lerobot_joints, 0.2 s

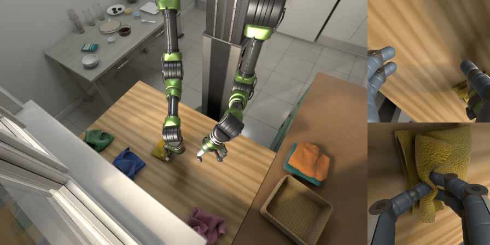R joints -34 29 56 10 -80 119, 543 41 843, 3 -48 -88, 5 -87 48, 0, tips 0 -6 141, 12 9 145, -12 9 145. L joints 14 2 117 29 -90 132, 505 276 987, 5 6 -100, 76 -65 0, 89, tips 0 54 145, 12 -53 147, -12 -53 147. Torso joints 708. Base. Camera 820 407 1833, -40 -35 -85, -57 82 -7
{"right_j1.pos": -33.8, "right_j2.pos": 28.8, "right_j3.pos": 56.4, "right_j4.pos": 9.7, "right_j5.pos": -79.6, "right_j6.pos": 119.2, "right_grip.pos": 0, "right_thumb_x.pos": 0.0, "right_thumb_y.pos": -6.4, "right_thumb_z.pos": 141.4, "right_index_x.pos": 11.5, "right_index_y.pos": 9.1, "right_index_z.pos": 145.3, "right_middle_x.pos": -11.5, "right_middle_y.pos": 9.1, "right_middle_z.pos": 144.7, "left_j1.pos": 13.6, "left_j2.pos": 1.8, "left_j3.pos": 117.5, "left_j4.pos": 28.9, "left_j5.pos": -89.9, "left_j6.pos": 131.8, "left_grip.pos": 71, "left_thumb_x.pos": 0.0, "left_thumb_y.pos": 53.6, "left_thumb_z.pos": 145.4, "left_index_x.pos": 11.5, "left_index_y.pos": -52.8, "left_index_z.pos": 146.6, "left_middle_x.pos": -11.5, "left_middle_y.pos": -52.7, "left_middle_z.pos": 146.6, "t1.pos": 707.6, "forward.pos": 0.0, "left.pos": 0.0, "turn_left.pos": 0.0}

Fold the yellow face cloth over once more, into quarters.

{"right_j1.pos": -34.7, "right_j2.pos": 30.3, "right_j3.pos": 51.9, "right_j4.pos": 8.7, "right_j5.pos": -76.9, "right_j6.pos": 119.8, "right_grip.pos": 0, "right_thumb_x.pos": 0.0, "right_thumb_y.pos": 5.8, "right_thumb_z.pos": 135.3, "right_index_x.pos": 11.5, "right_index_y.pos": -4.9, "right_index_z.pos": 139.1, "right_middle_x.pos": -11.5, "right_middle_y.pos": -2.5, "right_middle_z.pos": 139.3, "left_j1.pos": 13.6, "left_j2.pos": 1.8, "left_j3.pos": 117.5, "left_j4.pos": 28.9, "left_j5.pos": -89.9, "left_j6.pos": 131.8, "left_grip.pos": 71, "left_thumb_x.pos": 0.0, "left_thumb_y.pos": 53.9, "left_thumb_z.pos": 145.4, "left_index_x.pos": 11.5, "left_index_y.pos": -53.1, "left_index_z.pos": 146.6, "left_middle_x.pos": -11.5, "left_middle_y.pos": -53.1, "left_middle_z.pos": 146.6, "t1.pos": 707.7, "forward.pos": 0.0, "left.pos": 0.0, "turn_left.pos": 0.0}
